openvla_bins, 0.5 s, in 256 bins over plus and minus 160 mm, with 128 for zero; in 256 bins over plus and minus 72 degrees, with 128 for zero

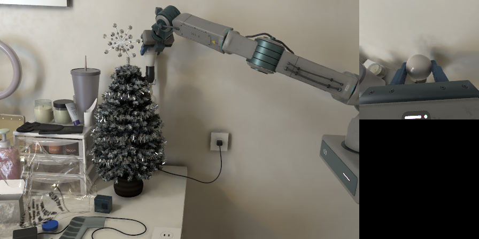R -114 -264 1441, -35 33 88, 91 -9 40, 53. Camera 668, 4 -96 -29

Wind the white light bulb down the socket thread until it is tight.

127 126 126 129 107 121 110
